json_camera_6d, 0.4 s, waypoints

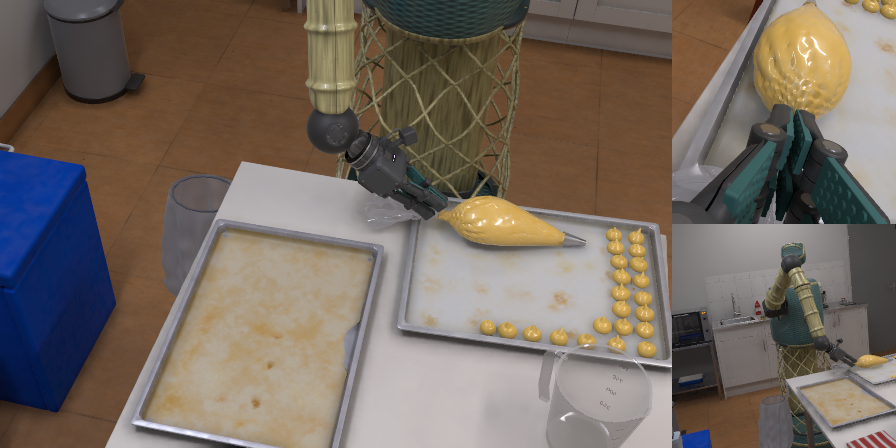R 167 -34 1548, 75 54 39, -14 70 -70, 2. Camera 1975, 2 -71 -71
{"arm": {"position": [0.167, -0.034, 1.548], "rotation": [0.650, -0.467, -0.600, -0.143, 0.701, -0.699], "gripper": 0.002}}

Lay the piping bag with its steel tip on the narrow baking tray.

{"arm": {"position": [0.111, -0.076, 1.518], "rotation": [0.655, -0.461, -0.599, -0.144, 0.702, -0.698], "gripper": 0.000}}
